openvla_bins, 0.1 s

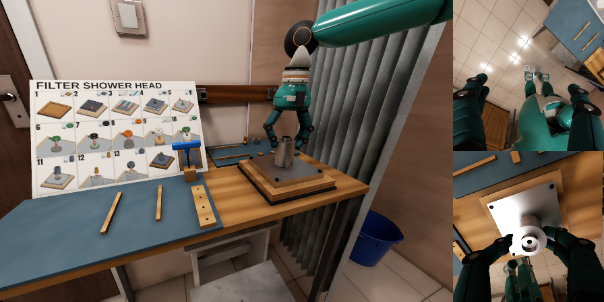R 160 -24 442, -1 93 37, 100 -2 8, 43, tips 0 -30 145, 12 30 146, -12 30 146. L -298 -94 -136, 5 90 42, 59 -37 72, 126, tips 0 75 145, 12 -74 147, -12 -74 147. Base. Head -52 22. Camera 251, 0 -93 -37

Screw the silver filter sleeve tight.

128 128 128 128 128 128 90 128 122 129 128 133 129 128 133 129 128 128 128 128 128 128 255 128 128 128 128 128 128 128 128 128 128 128 128 128 128
